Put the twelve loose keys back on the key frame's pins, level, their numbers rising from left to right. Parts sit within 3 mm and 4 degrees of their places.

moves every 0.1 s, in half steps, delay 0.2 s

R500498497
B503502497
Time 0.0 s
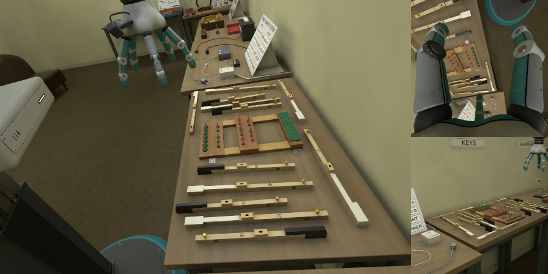C538 R459545380500600500469500595158t500410647i585472647m553573647r447573647l415472647e382427344

B510508491
B519516482
R502502504 B529524474
B537531467
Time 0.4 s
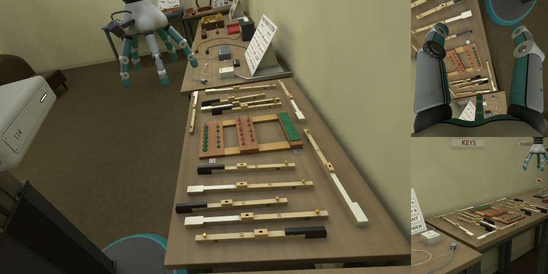C538 R461545380500600500471500596158t500410647i585472647m553573647r447573647l415472647e383427345

B544535461
B548538456
B551540454
B551540454
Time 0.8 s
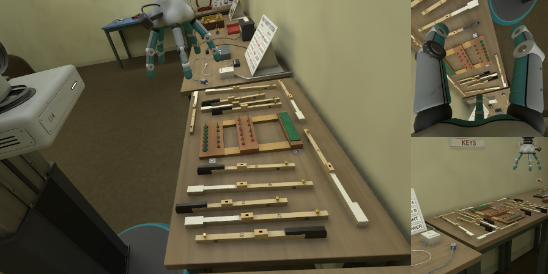C538 R478545386500600500481500598158t500410647i585472647m553573647r447573647l415472647e395427358

B549538455
B544535459
B538531464
B531525471
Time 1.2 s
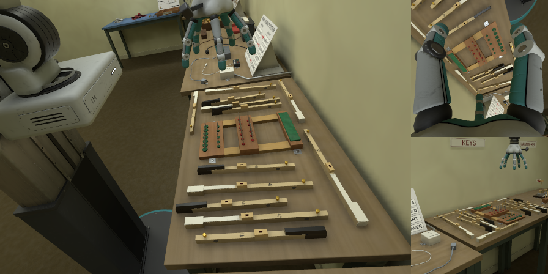C538 R501546391500600500494500600158t500410647i585472647m553573647r447573647l415472647e415427374

B523518479
B513510489
hold
hold
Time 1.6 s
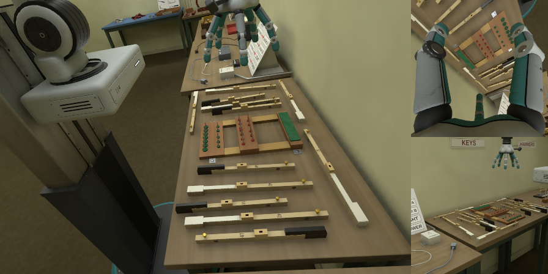C538 R514546391500600500502500600158t500410647i585472647m553573647r447573647l415472647e428427382

hold
hold
hold
hold
